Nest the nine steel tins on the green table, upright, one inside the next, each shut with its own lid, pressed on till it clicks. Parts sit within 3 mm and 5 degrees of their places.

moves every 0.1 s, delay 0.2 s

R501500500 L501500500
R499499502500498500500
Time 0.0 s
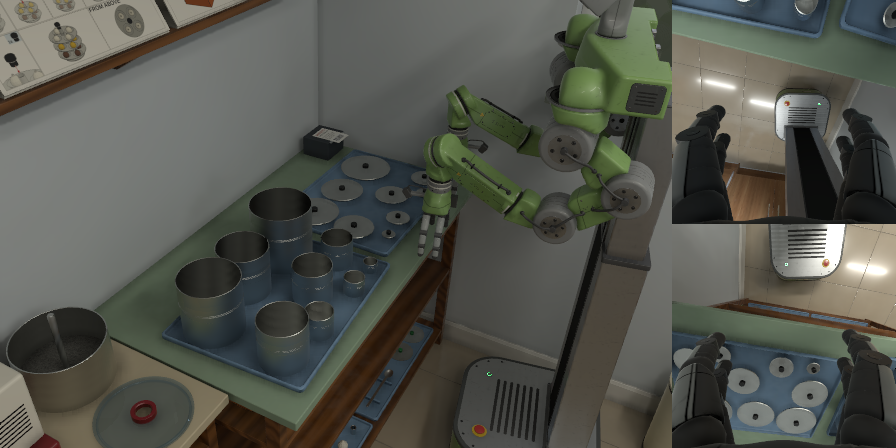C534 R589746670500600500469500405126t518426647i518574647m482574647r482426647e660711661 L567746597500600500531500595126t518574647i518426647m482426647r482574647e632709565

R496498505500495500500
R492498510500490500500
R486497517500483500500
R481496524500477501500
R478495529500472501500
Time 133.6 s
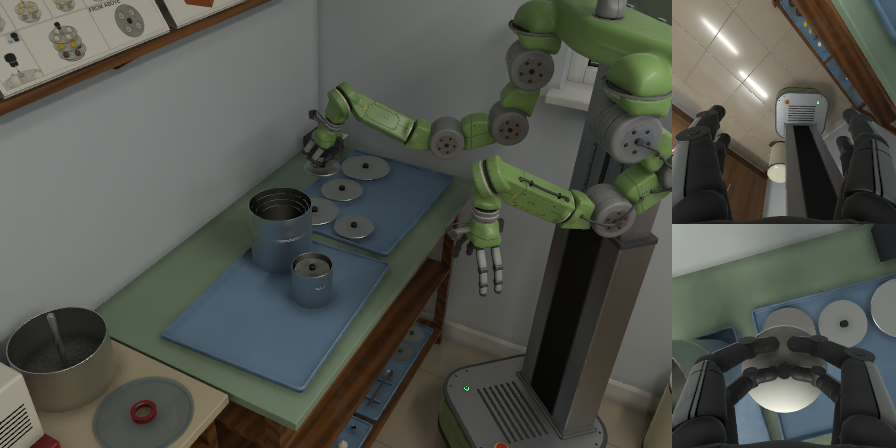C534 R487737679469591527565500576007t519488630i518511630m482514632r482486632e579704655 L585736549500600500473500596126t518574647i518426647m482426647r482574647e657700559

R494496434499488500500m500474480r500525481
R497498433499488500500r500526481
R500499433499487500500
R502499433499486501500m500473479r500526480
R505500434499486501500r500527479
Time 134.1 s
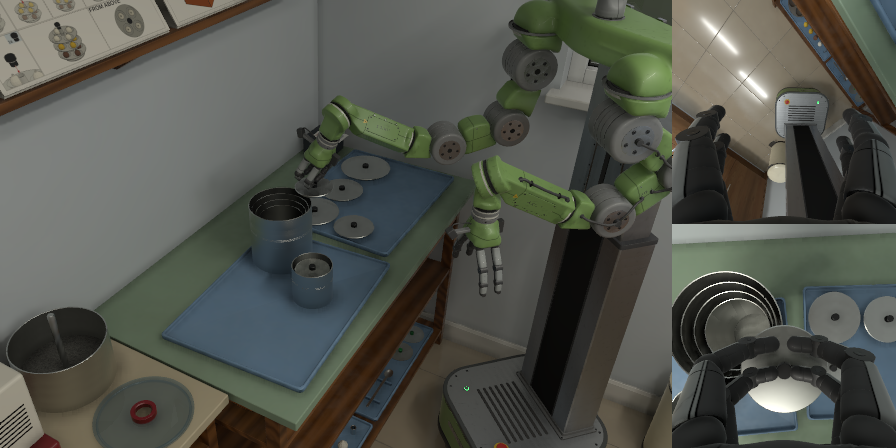C534 R483735642464591520547499588007t519488630i518511630m482514632r482486632e577702642 L585736549500600500473500596126t518574647i518426647m482426647r482574647e657700559

R507504435500486500500
R509512439500487500500m500472478
R510521444499487500500
R509527455499489500500r500528478
R507529467499491500500
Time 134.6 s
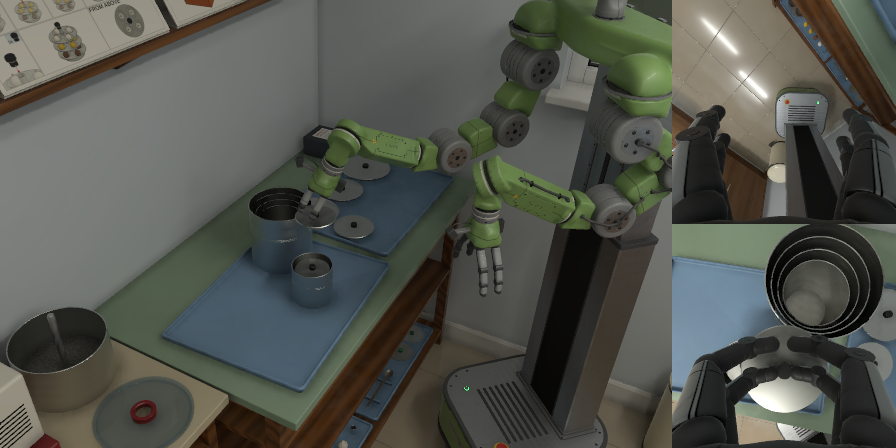C534 R485739606461591510523499597007t519488630i518511630m482514632r482486632e578702630 L585736549500600500473500596126t518574647i518426647m482426647r482574647e657700559

R505524478499494501500
R504516488499496501500
R503508496
R502503499m500472477
hold
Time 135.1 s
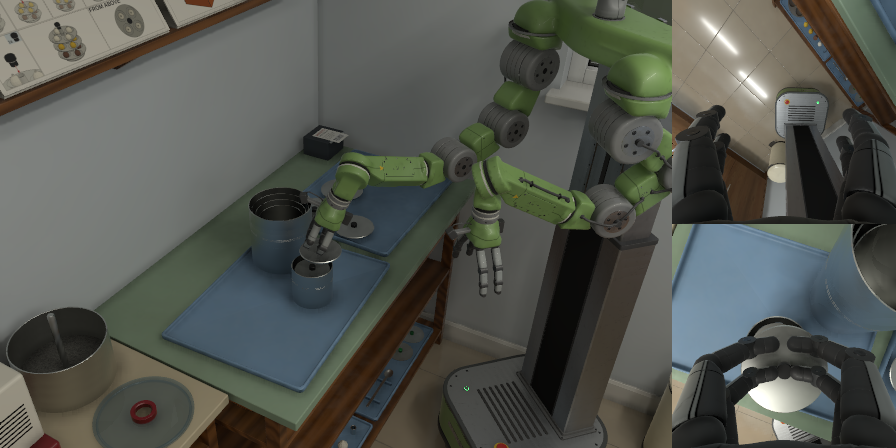C534 R488751592459591505510499599007t519488630i518511630m482514632r482486632e580705627 L585736549500600500473500596126t518574647i518426647m482426647r482574647e657700559

Rr500528477
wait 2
R501499502
R501499503
R501499503
hold
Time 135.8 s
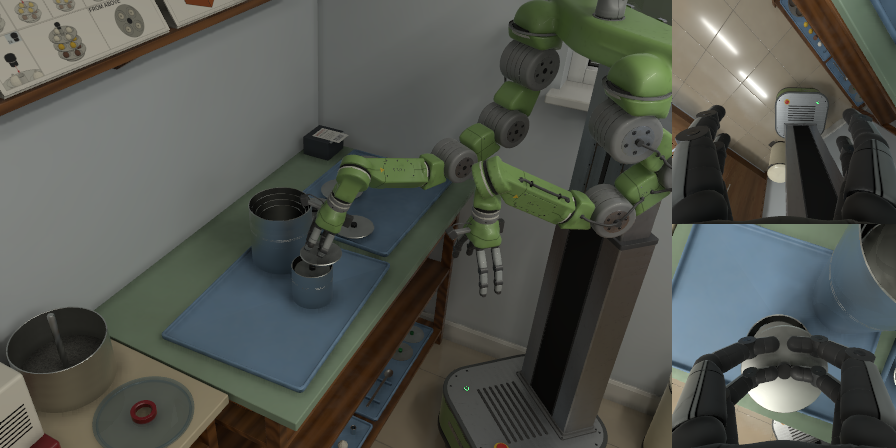C534 R488752592459591504510500599007t519488630i518511630m482514631r482486631e580705627 L585736549500600500473500596126t518574647i518426647m482426647r482574647e657700559

hold
hold
R496501498
R491503496
R487508496
R487512496
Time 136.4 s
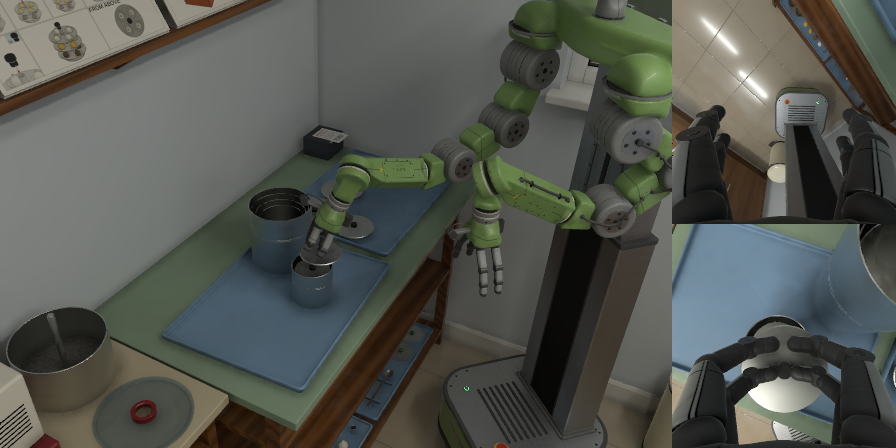C534 R487752592459591505510500599007t519488630i518511630m482514631r482486631e578704626 L585736549500600500473500596126t518574647i518426647m482426647r482574647e657700559

R492512497499500500500
R498511499
R502509501
R502506501
R501505501
